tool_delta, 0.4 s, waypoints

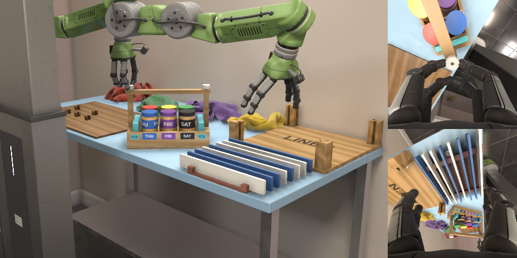R 210 310 1348, -16 94 31, -89 0 -46, 126, tips 18 -74 147, 18 74 147, -18 74 147, -18 -74 147. L -238 325 1705, 0 100 0, -33 0 -94, 18, tips 19 17 146, 18 -18 146, -18 -5 142, -18 5 142. Base. Camera 532, 0 27 96, 100 0 0

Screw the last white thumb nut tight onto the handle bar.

R500500500i500500500m500500500r500500500 L500500499500500501505t500504500i500497500m500497500r500503500
